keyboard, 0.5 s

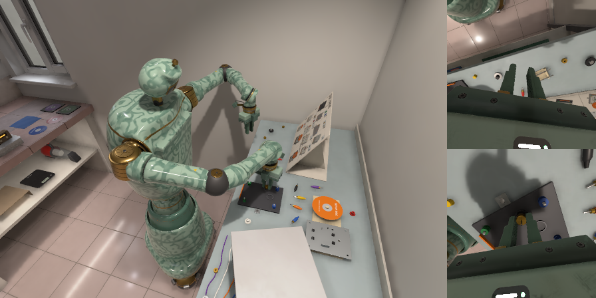R 155 821 734, 0 100 0, 84 0 -54, 18. L 98 724 1040, 1 100 0, 74 -1 67, 21. Base. Camera 857, -3 63 78, 100 5 0

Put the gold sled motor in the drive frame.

R> f9 x7
